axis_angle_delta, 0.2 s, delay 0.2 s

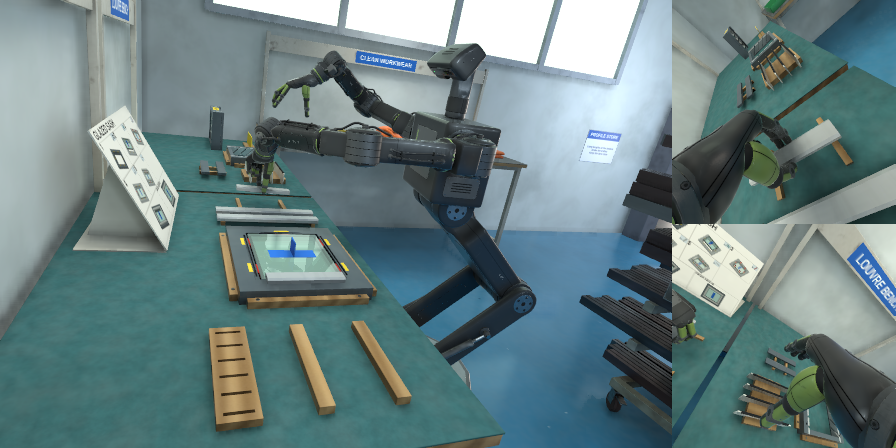R 497 -306 293, 17 0 -99, 99 0 17, 96, tips 15 -12 123, 21 106 124, 4 106 125, -13 107 122, -28 104 102. L 579 -55 69, 0 -3 -100, -14 99 -3, 28, tips 15 -25 124, 24 -67 126, 7 -68 125, -10 -40 59, -21 -40 54. Base. Camera 622 1275 454, -20 -92 -34, -98 16 14

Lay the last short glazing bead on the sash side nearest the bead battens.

right position: 0.0 0.1 0.0; rotation: -1.00 -0.03 -0.02 0.1
left position: -1.8 9.7 1.4; rotation: -0.26 0.96 -0.11 0.3; gripper: 1.3; thumb: 0.1 -1.2 -0.3; index: -0.1 0.7 -0.2; middle: 0.0 0.4 -0.1; ring: -0.1 -0.2 -0.3; little: 0.0 -0.1 -0.2
base: 0.0 0.0 0.0
